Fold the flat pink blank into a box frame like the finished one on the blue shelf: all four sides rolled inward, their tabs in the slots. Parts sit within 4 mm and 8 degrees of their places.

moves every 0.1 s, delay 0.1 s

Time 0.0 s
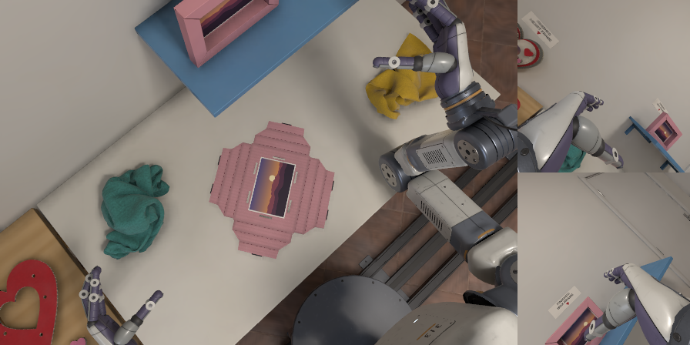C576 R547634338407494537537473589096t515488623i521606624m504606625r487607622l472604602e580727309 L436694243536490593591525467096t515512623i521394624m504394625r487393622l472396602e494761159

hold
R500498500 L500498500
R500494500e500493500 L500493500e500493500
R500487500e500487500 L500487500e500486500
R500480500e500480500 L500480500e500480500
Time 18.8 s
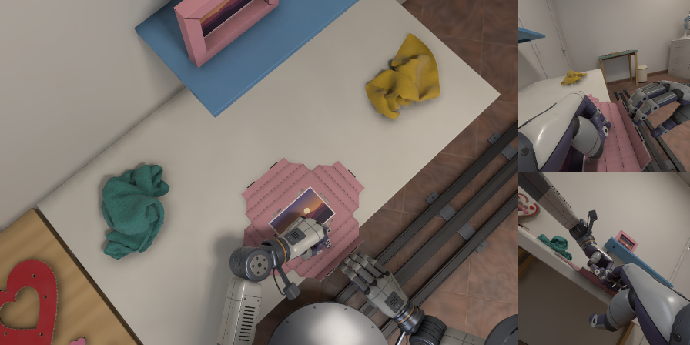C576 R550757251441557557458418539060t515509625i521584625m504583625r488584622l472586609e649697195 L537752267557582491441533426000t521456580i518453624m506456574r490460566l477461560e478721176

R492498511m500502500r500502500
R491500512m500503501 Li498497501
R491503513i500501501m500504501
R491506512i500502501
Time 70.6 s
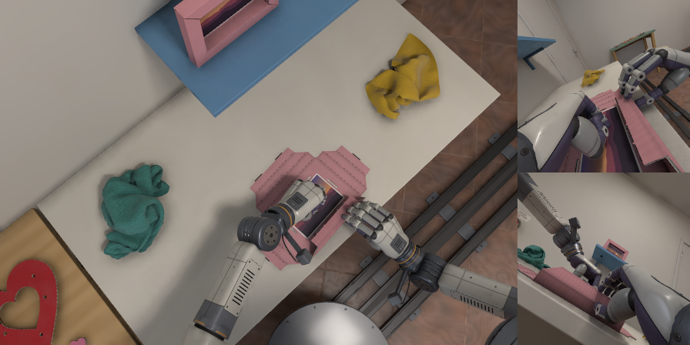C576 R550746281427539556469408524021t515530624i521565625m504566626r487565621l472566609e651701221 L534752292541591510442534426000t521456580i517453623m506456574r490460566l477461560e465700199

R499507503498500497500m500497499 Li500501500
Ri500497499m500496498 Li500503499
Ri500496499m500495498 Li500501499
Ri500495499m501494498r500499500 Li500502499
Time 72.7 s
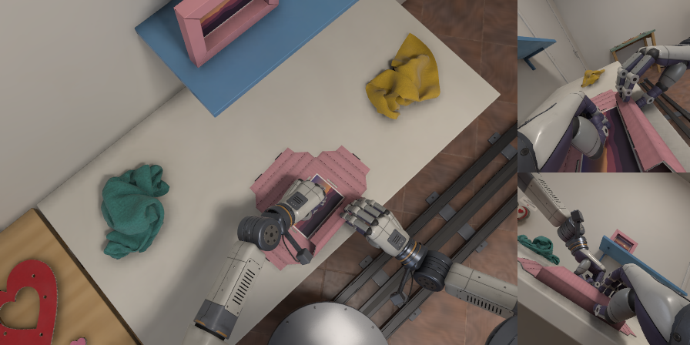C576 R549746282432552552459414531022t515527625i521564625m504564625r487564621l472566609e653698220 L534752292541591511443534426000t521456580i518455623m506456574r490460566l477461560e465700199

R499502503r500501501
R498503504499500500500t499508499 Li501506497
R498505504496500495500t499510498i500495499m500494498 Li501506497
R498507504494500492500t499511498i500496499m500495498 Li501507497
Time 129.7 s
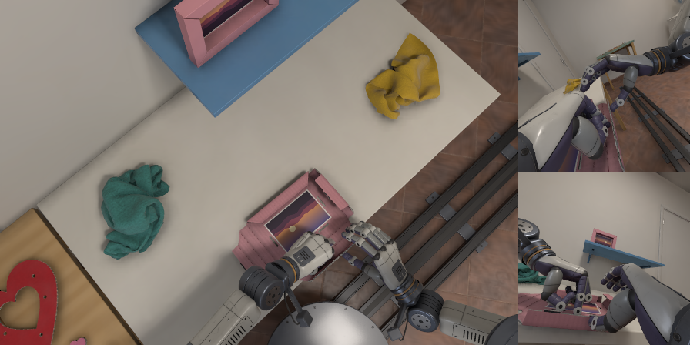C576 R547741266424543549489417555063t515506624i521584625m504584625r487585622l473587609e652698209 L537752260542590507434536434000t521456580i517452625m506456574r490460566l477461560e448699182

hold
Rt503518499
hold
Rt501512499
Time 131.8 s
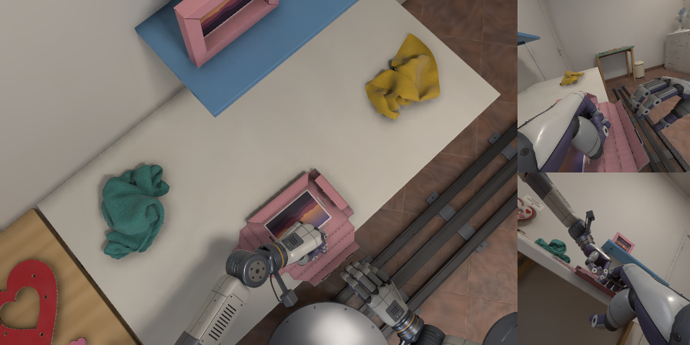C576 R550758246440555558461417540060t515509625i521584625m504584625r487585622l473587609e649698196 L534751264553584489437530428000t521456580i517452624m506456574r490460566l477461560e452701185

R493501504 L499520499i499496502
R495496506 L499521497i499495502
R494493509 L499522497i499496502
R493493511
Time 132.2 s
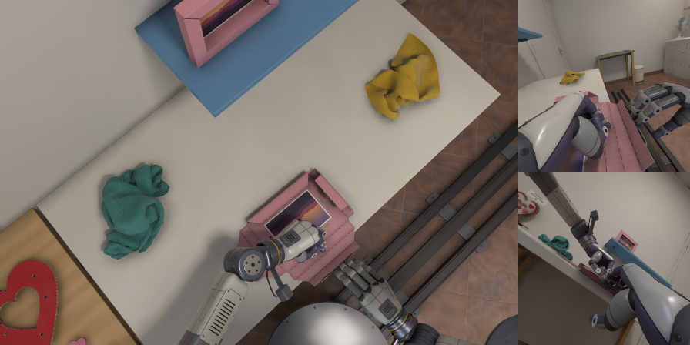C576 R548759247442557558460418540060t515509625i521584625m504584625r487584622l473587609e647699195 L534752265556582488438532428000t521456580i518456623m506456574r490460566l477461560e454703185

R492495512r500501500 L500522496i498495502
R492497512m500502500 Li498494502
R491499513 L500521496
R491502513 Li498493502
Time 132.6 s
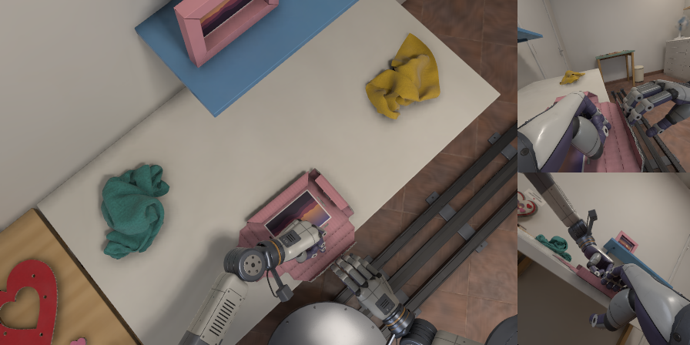C576 R545756250442557558460418540059t515509625i521584625m504583625r487585622l473587609e646700195 L534752265556582489439532428000t521456580i518456623m506456574r490460566l477461560e454703185

R491505513m500503501 Li498494502
R492508512 L500521497
R493511511i500502500m500505502 Li498494502
R495514508 Li498493502
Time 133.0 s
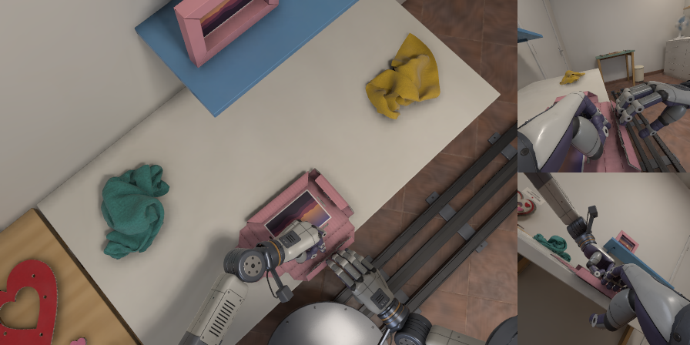C576 R543757253442556559460417540059t515509625i521584625m504582624r487585622l473587609e644703196 L534752264556582489438532428000t521456580i518455624m506456574r490460566l477461560e454703185

R497516506i500500501m500506502 Li498492502
R499514504i500499500
Rm500499501
Rm500497501
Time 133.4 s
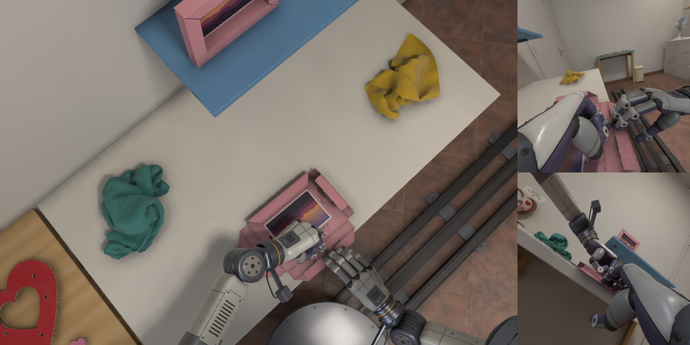C576 R542760254442556559461417539064t515509625i521588625m504589626r487586622l473587609e642705198 L534752264556582489438532428000t521456580i518455624m506456574r490460566l477461560e454703185

Ri500495500m500495500r500498500
Ri500494501m501494500
R500505503i500493500m501494499 Li498491503
R501499501m500493499r500498500 L500519498
R503493499i500493500m500493499r500498500 L500518498
R506492495499500500500i500493500m500493499 Li498491503
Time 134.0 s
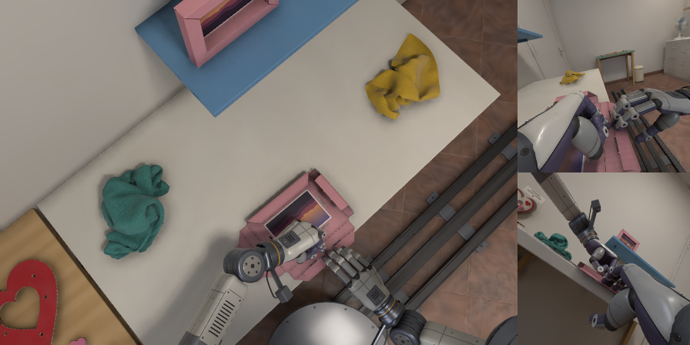C576 R542760254442556559460417539062t515509625i521586625m504588626r488585622l473587609e643705198 L534752264556582489438532428000t521456580i518454624m506456574r490460566l477461560e454703185

R510495491500500501500m500493499r500501500 L500517499
R512501488501500502500i499500500m500493499r500501500 Li497490503
R513506487502500503500i500504500m500499500
R510516489503500503500m500503501 L500519498
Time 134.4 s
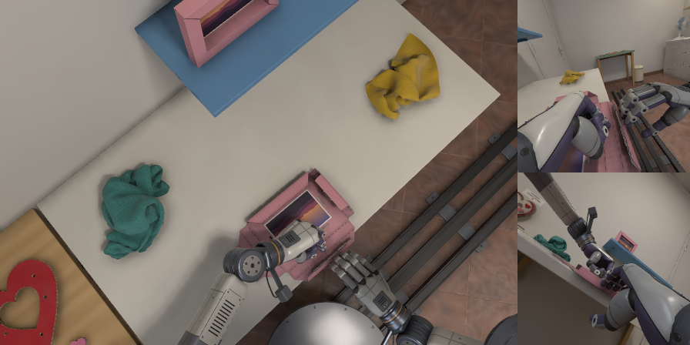C576 R545757251441555559461416539056t515509625i521580625m504580625r487585621l473587609e645702196 L534752264556582488438532428000t521456580i517454624m506456574r490460566l477461560e454703185

R506525495504500504500m500504501 L500520498
R497528504504500504500i500501500 L501521498498499501500
R491525512503500503500 L501522498i497489503
R488514516502500502500
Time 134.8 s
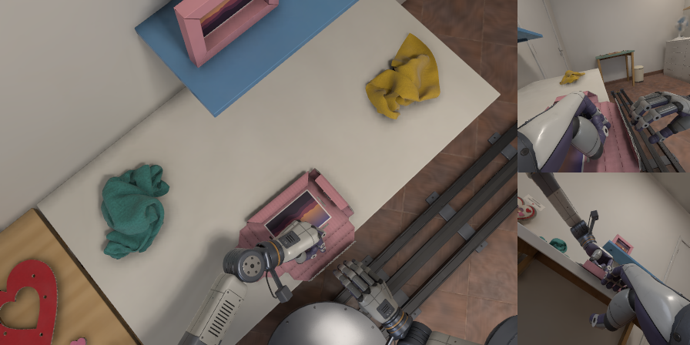C576 R547765248439548562466412534059t515509625i521584625m504584626r487585621l473587609e642706198 L534752264556582488439532428000t521456580i517454624m506456574r490460566l477461560e454703184

R489502515501500502500 L501522498498501502500
R493492511 L501523498497501502500i497488503
R497486506e507495502 L501523498497500501500
R498483505 L501523497497500502500i497487503
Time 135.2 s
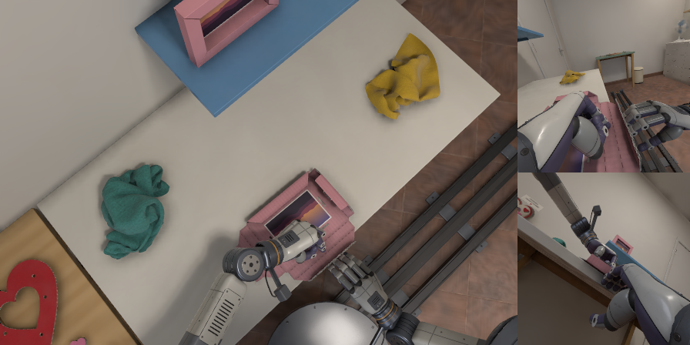C576 R543767252437545563468411532058t515509625i521584625m504582625r487585621l473587609e638710201 L534752264558581487439532427000t521456580i518454624m506456574r490460566l477461560e455703185

R498483506m499507500
R496485507499500499500m499509500 L502522497497500502500
R496486508m499511501r500504500 Li497486503
R495488509i500505501m499513502r500507501
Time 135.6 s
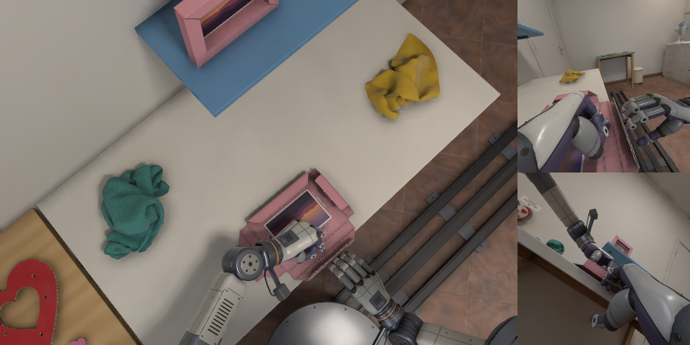C576 R543762252438546563467411533054t515509625i521580625m504577624r488580621l473587609e641708200 L534752264558580486440532427000t521456580i517454624m506456574r490460566l477461560e455704185

R495490509500500500500m499514502r500508501
Ri500506500m499515502r500509500
Ri500506500m499514501 Li497486504
R498498506m500514501r500507500
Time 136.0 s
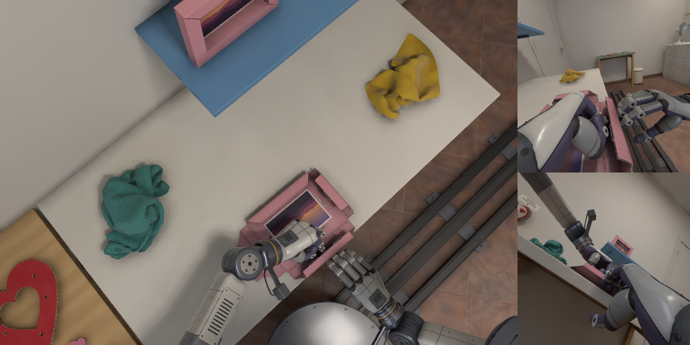C576 R542758253438547563467412534057t515510625i521583626m504581625r488583622l473587609e642707200 L533752264559580486440531426000t521456580i517453624m506456574r490460566l477461560e455704185

Ri500504500r500506500
Ri500503499 Li497488503
Rm500512500r499505500
Rm500513500 Li497487503
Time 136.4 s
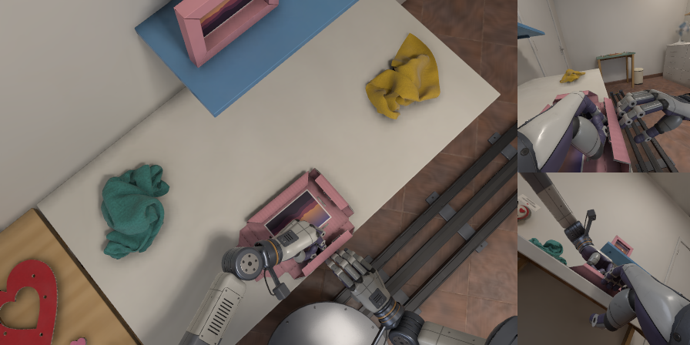C576 R542758254438547563467412534060t515510625i521585626m504583625r488586622l473587609e642707200 L534752264559580486440532426000t521456580i517453624m506456574r490460566l477461560e455704185

R502501501r499504500
R508507494499500499500 L502523497499501503500
R512512489i500499500 L501522498i497486504
R511513489498500498500i500497501r500498500 L500520498499500504500i497488504
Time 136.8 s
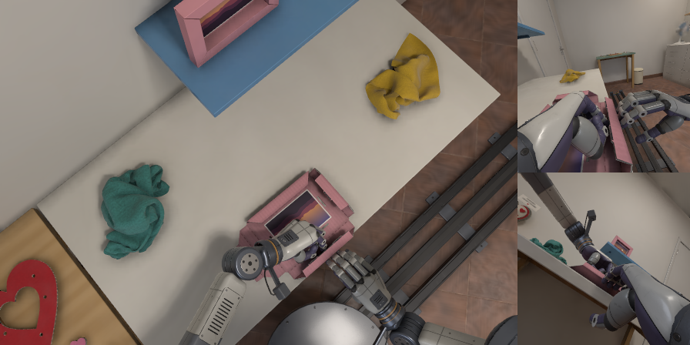C576 R543759252438547563467412534063t515509625i521587625m504588625r487589622l473587609e642706199 L534752264559580486440532427000t521456580i517452623m506456574r490460566l477461560e455704185

R509511494t500511500i500487501m500491501r500488500l500489500 L500517499
R507507501i500488500m500489500 L500512499500500504500i497489503
R506504506t500510500i500489500m500489500r500488500l500490499 L500505500502500504500
R505502508t500509500i500487500m500488500r500488500l500490500 L500497500504500505500
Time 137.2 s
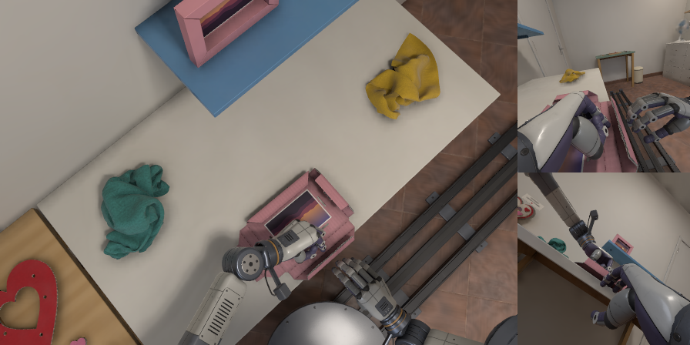C576 R547763249439549562465413535049t515517625i521576626m504587626r487580622l473577610e643705198 L533752264557581486439531427000t521456580i517452624m506456574r490460566l477461560e454703185

R505500508t500509500i500494500m500488500r500488500l500495500 L496491509506500507500e491486507
R504498507t500503500i500494500m500487500r500495500l500495500 L491487523509500509500i499500500
R504497507t500504499m500488499r500496500l500497500 L483489536512500511500i501508498
R503497508t501509498i500493499m500498499 L479497543514500512500i501509498
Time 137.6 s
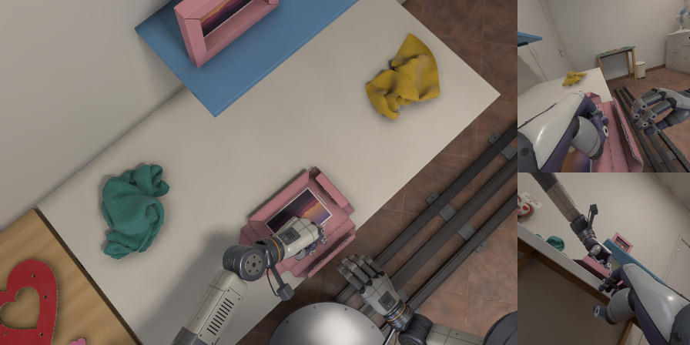C576 R549763252439550562465413535028t515527625i521566626m504572626r487567622l473569609e644704200 L532749268550586493436531429000t521456580i516442627m506456574r490460566l477461560e451699187

R503497509t500503500i500499500m500496500 L480504537511500509500
R502496508t501508498i500495498m500497499 L488510521504500504500i501503499
R502495508t499498501i500502500m500496500 L496512507500500500500
R503495508 L500512501i500501500
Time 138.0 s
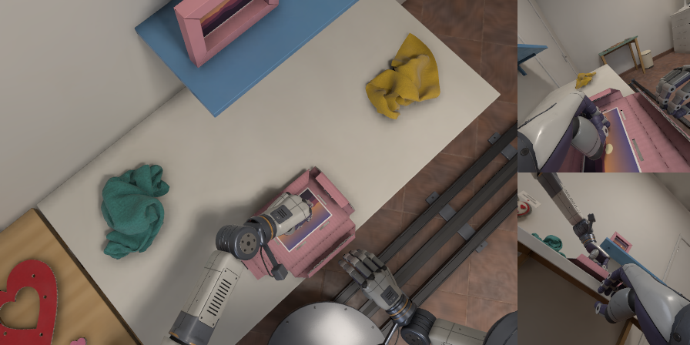C576 R550762255439550562465413535016t516532624i521562625m504565625r487565622l473567609e646703201 L524750282540591504433533434000t521456580i517451625m506456574r490460566l477461560e455697193

R502496506 L500511499
R501498503t500498500 L500514499e504504500
L499516499i500499500
R500501502
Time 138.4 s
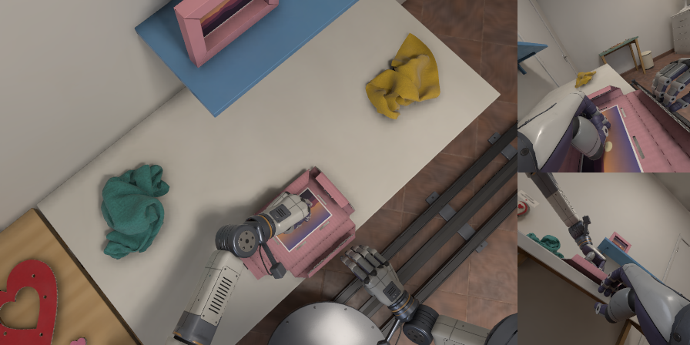C576 R551760257439549562465413535018t515530625i521564625m504564625r487565622l473567609e647703202 L525752283541591505433534434000t521456580i517454624m506456574r490460566l477461560e457699193

L499517498i500499500
hold
Li499498501
Li499497501
Li499498501
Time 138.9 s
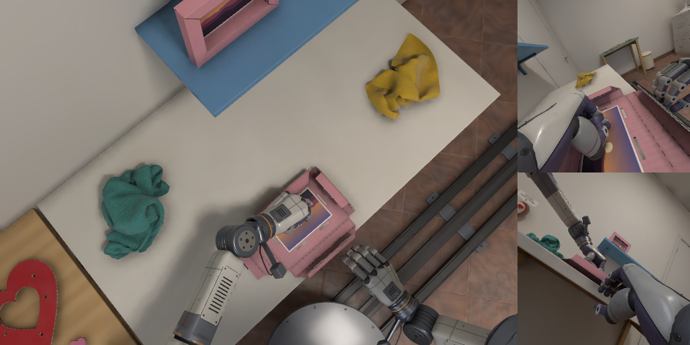C576 R551760257439549562465413535019t515530624i521564625m504564625r487565622l473567609e647703202 L525752283542591506433535434000t521456580i518454624m506456574r490460566l477461560e457699194

Li500499501
R500502503
Li499496501
L499516498
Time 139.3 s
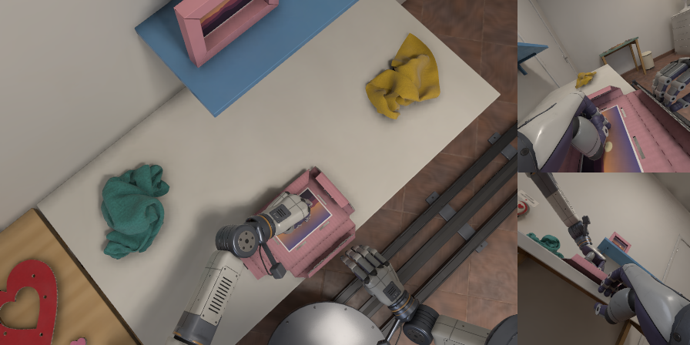C576 R551760257439549562465413535019t515530624i521564625m504564625r487565622l473567609e647703202 L525752283542591506433535434000t521456580i518455624m506456574r490460566l477461560e457699193

R499501502
hold
R499500503
R498496508 Li499495501
R496493514501499501500
R495492513
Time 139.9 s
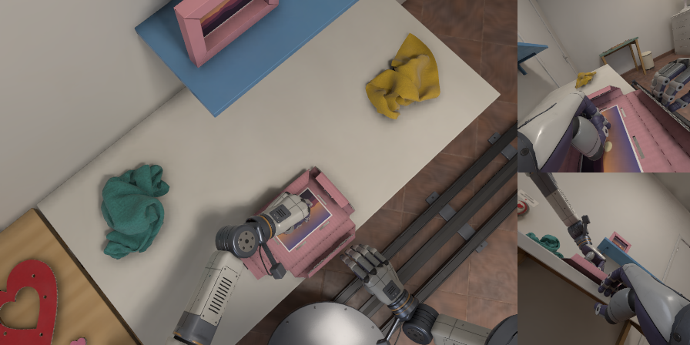C576 R551759258439549562465413535019t515530624i521564625m504564625r487565622l473567609e647703203 L525752283542591506433535434000t521456580i518454624m506456574r490460566l477461560e457699193

R495493510
R496490507498500499500
R495486507498500498500m500503501
R494484509497500498500m500505502 Li499495502
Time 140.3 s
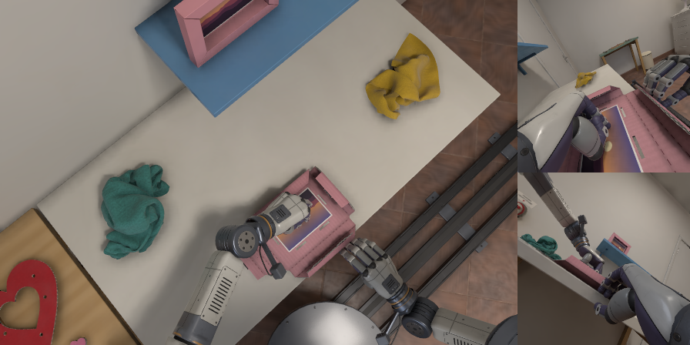C576 R549756261438549562465413534017t515530624i521564625m504560624r487564621l473567609e647702204 L525752283541591506433535434000t521456580i518454624m506456574r490460566l477461560e457699193

R493484510498500498500r501501500
R491485512m500506502r501502501 Li499494502
R490488514500500500500m500507503r500503501
R489491515502500502500i500503501m500508503 Li498494502
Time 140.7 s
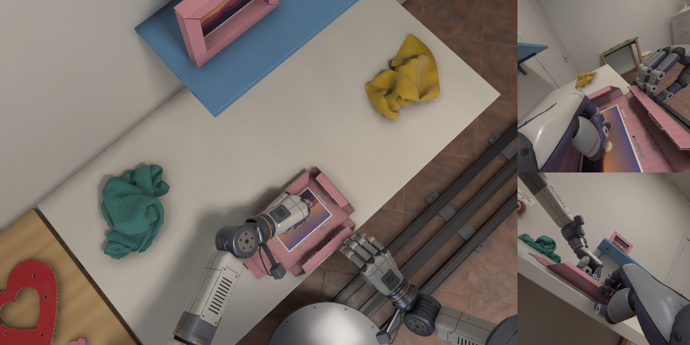C576 R547750264440552560463415537016t515530624i521562625m504560624r488563621l473567609e649700203 L524752283541591506433535434000t521456580i517454624m506456574r490460566l477461560e457699193

R489494515503500504500m500509503r500503501
R489497515505500505500i500504501m500509503r500503501e492512513 Li498494502
R490499514505500506500m499509503r500502500e491512515
R491500512506500506500i501505501 L499516499i498493502
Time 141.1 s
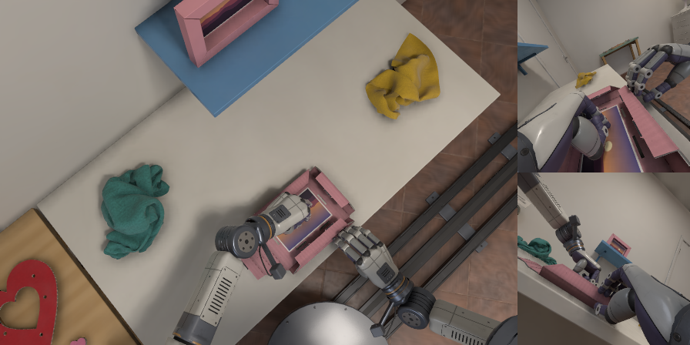C576 R544747268438547562467412533017t515530624i521562625m504562624r488565622l473567609e647703205 L524752283541591506433535434000t521456580i517453624m506456574r490460566l477461560e457699193

R492501511505500505500r500499500 L500515499
R494501509503500503500i500499500m500508503 L500514500
R495500507m500507503 L500513500
Rm500499500r500499499
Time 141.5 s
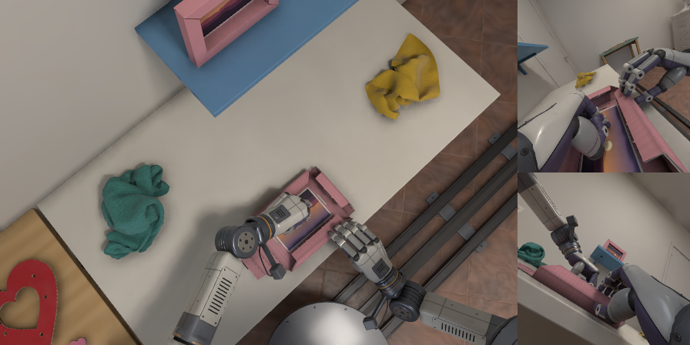C576 R541746271435538566473408527024t515529624i521567626m504569627r488565622l473567609e644707209 L524752282541591506433534434000t521456580i517453624m506456574r490460566l477461560e457699193

Ri500497499m500495498l500496500
Rt501507499i500495499m500494498r500499500l500495500
R498502505t501509498m500495498 Li498493502
Rl500498500
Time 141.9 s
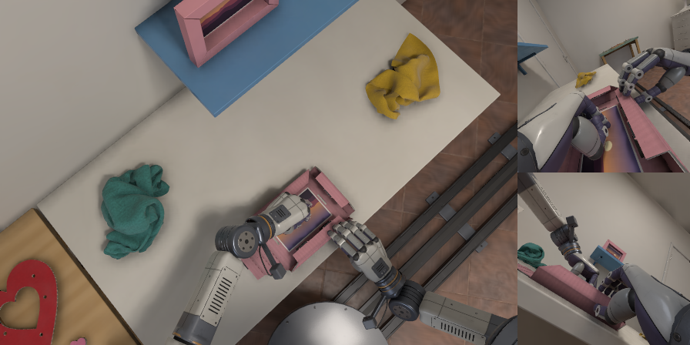C576 R541746271435538566473408527023t515528624i521565626m504566626r488565621l473563609e644707209 L524752283541591505433534434000t521456580i517453624m506456574r490460566l477461560e457698193

R498502505501500501500r500499500
R497502505502500503500r500498499 Li498493502
R496502505503500504500
R496503506503500504500r500499500
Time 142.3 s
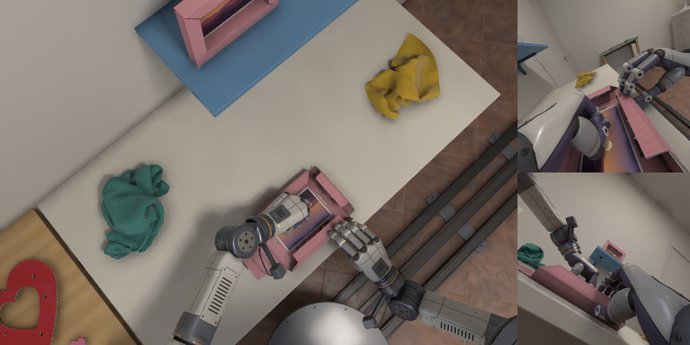C576 R541746271434537566474407526022t515528624i521565626m504566626r488564622l473561609e643707209 L524752283541591505433534434000t521456580i517452624m506456574r490460566l477461560e457698193

R495503507503500503500m501498499
hold
hold
Rr500498499 L502513498498500500500
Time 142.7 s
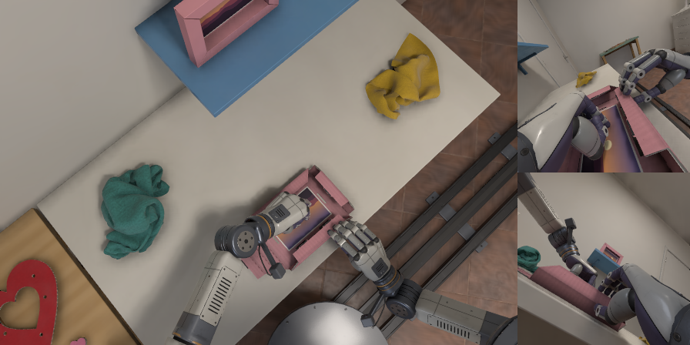C576 R541746272433532567477405522023t514528624i521565626m504566626r488564622l473561609e642709210 L524752283541591506433534434000t521456580i517451625m506456574r490460566l477461560e457698193

hold
Rt502506499i500496499m500499500 L502514498
R495501506t501502500i500499500r500499500 L502516498i499495501
R495500506500499501500t500499500i500501500m500501500r500502500l500501500 L502518498
R495500507t500499500 L502519498i499496501
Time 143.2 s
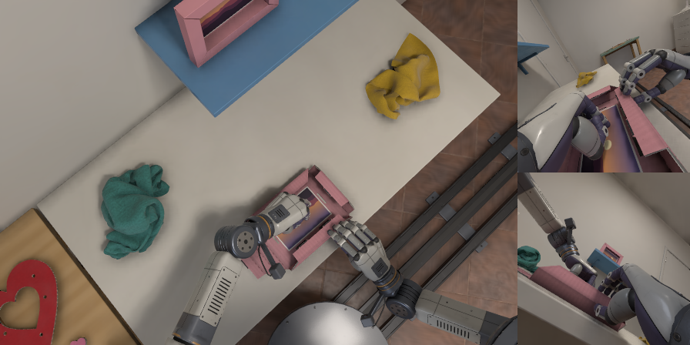C576 R541746272433532567477405522023t514528624i521565626m504566626r488564622l473561609e642709210 L524752283541591506434535434000t521456580i517451625m506456574r490460566l477461560e457699193

Ri500501500l500501500
Li499495502
R496501507 Li499496501
Li499498501
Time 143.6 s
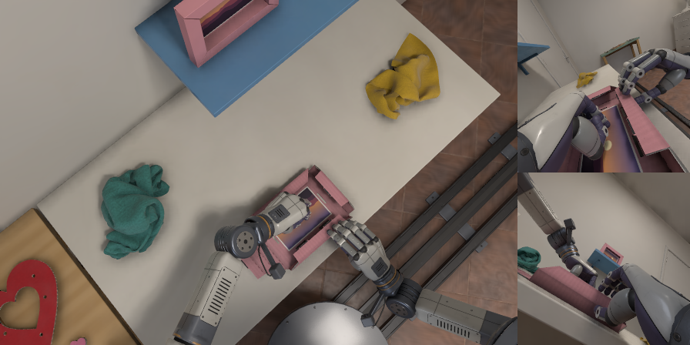C576 R541745272433532567477405523026t513525624i521566626m504567626r488566622l473563609e642709211 L524752283542591506434535434000t521456580i517451625m506456574r490460566l477461560e457699193

Rt502502500 Li499497501
Li499498501
Li499497501
Li499496501
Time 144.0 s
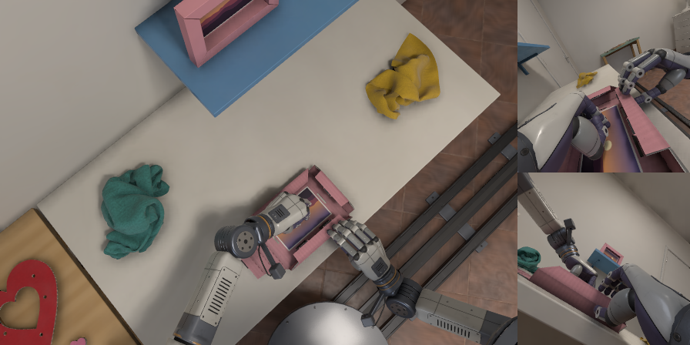C576 R541745272433532567477405523026t513525624i521566626m504567626r488566622l473563609e642709211 L524752283542591506434535434000t521456580i517452625m506456574r490460566l477461560e457699193

R495501507t502503500
R494500508
R494500509 Li499495501
R493499510
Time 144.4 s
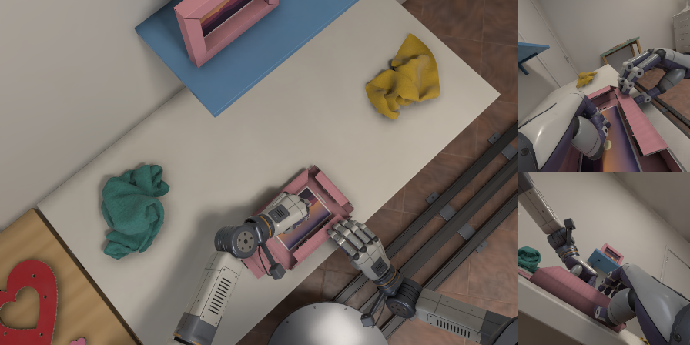C576 R541745272433532567477405523027t513525624i521566626m504567626r488566622l473563609e642709211 L524752283542591506434535434000t521456580i517452624m506456574r490460566l477461560e457699193

Rt503504500
hold
Rt503505500
Rt503506500
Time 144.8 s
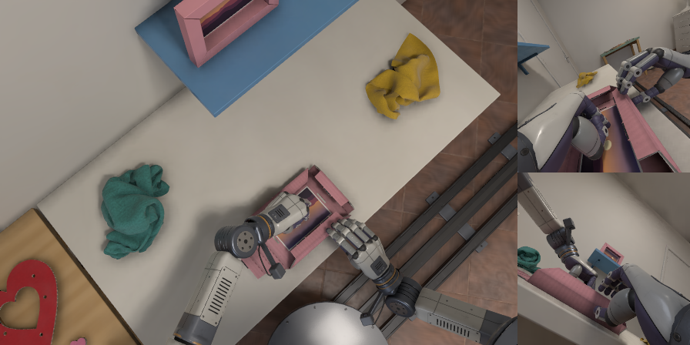C576 R540745272433533567477405523027t513524624i521566626m504567626r488566622l473563609e642709211 L524752283542591506434535434000t521456580i517453624m506456574r490460566l477461560e457699193

hold
Rt503507499
Rt504507499 Li499494502
hold
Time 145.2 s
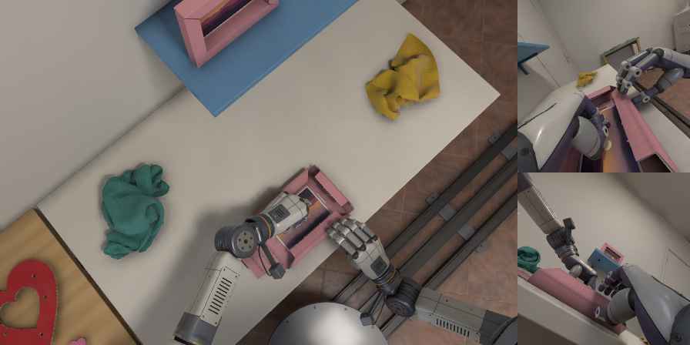C576 R540745272433533567477405523027t513525625i521566626m504567626r488566622l473563609e642709211 L524752283542591506434535434000t521456580i517453624m506456574r490460566l477461560e457699193

Rt504507499
hold
Rt503507499i500496499m500499499r500498500l500504500
R495502507t502512498i500493498m500497499
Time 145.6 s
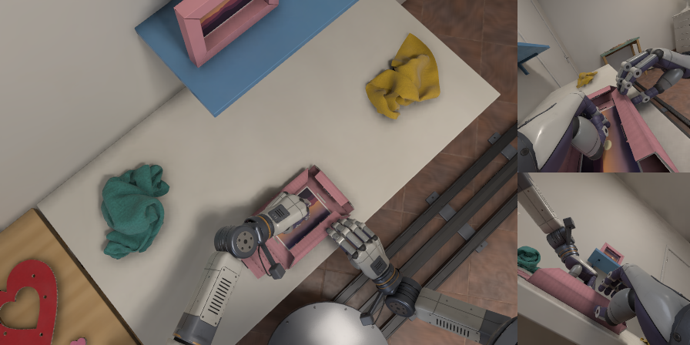C576 R540745272433533567477405523026t514525625i521566626m504567626r488566622l473563609e642709211 L524752283542591506434535434000t521456580i517452625m506456574r490460566l477461560e457699193

R495503507500499500500t503519495i499490497m500495498r500499500
R495503507499499499500t504524493i499490497m500495499
R495501508498500498500t504521494i500494498
R496500507498500498500t503512497i500501501m500498500r500495500l500495500 L502517497
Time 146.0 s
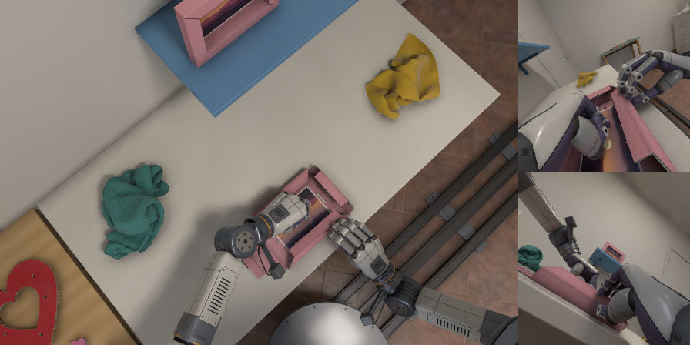C576 R540746273433535566475406524013t513532623i520555623m504565625r488564622l473566609e642709211 L524752283542591506434535434000t521456580i517452625m506456574r490460566l477461560e457699193

R496500506498500498500t502506499i500504502m500498499 L502516497
Rt501501500i500505502m500499499 Li499496501
Rt501499501i500504501
Rt501494502i500506501m500500501r500505500l500505500 Li499497501
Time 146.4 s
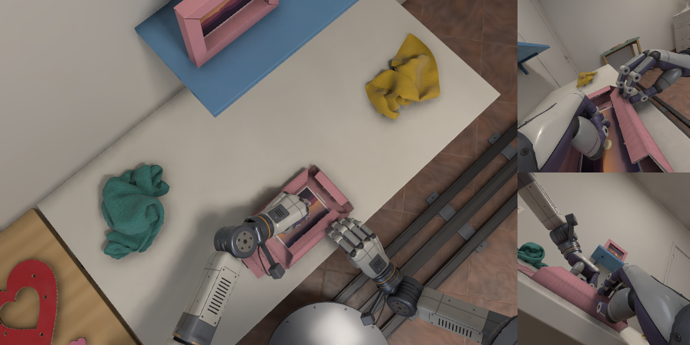C576 R540746273434539565472408527011t514535623i521558624m504564624r488560622l473562609e643708210 L524752283542591506434535434000t521456580i517451625m506456574r490460566l477461560e457699193

Rt501494502r500505500l500505500
Rt501492502i500505501m500502501r500505500l500505500
R497504505t502491502 L502517498
R497504506500500501500t502490502m500501500 L502518498i499498501
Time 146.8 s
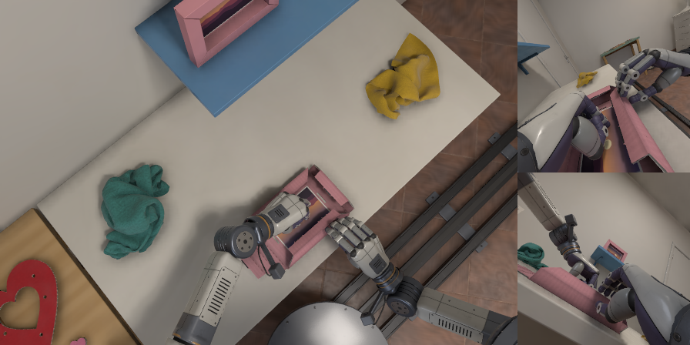C576 R540745273434538565472408526017t514533624i521565626m504565626r488565622l473567609e643708210 L524752283542591506434535434000t521456580i517451625m506456574r490460566l477461560e457699193

Rt502490502
hold
Rt502493501
Li499497501
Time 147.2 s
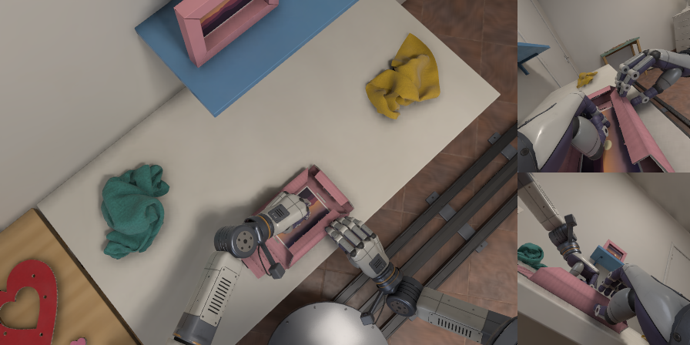C576 R540745273434538565473407526024t515527625i521566626m504565626r488566622l473568609e643708210 L524752283542591506434535434000t521456580i517451625m506456574r490460566l477461560e457699193

hold
Li499498500
Rt501499501 Li500499500
Rt501500500
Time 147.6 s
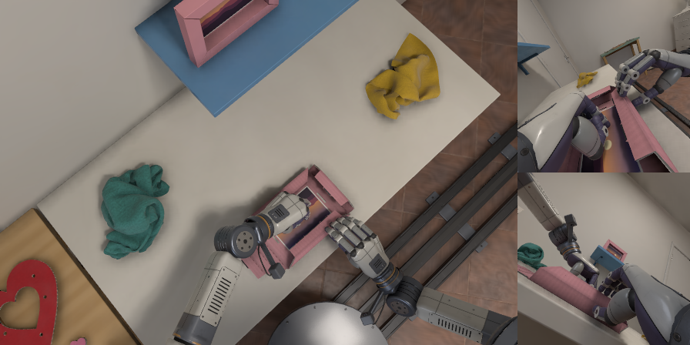C576 R540745273434538565473407526026t515524625i521566626m504565626r488566622l473568609e643708210 L524752283542591507434535434000t521456580i517451625m506456574r490460566l477461560e457699193

Rt501501500 Li499495501
R497504506501499501500t500502500
R497505505502499503500 Li499494502
R497506505501500502500t500503500i500499499m499500499 Li500501500
